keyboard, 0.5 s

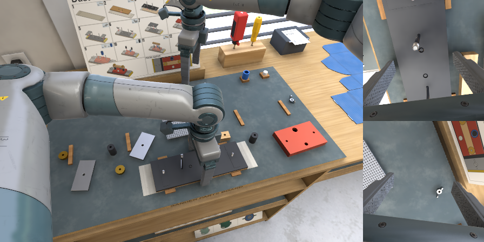R 32 498 602, 0 100 0, 32 0 95, 110. L 50 593 297, 0 100 0, -26 0 97, 110. Base. Camera 632, 0 79 61, 100 0 0

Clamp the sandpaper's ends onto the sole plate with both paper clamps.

R> a1 s2 L> a36 r19 s3 e2
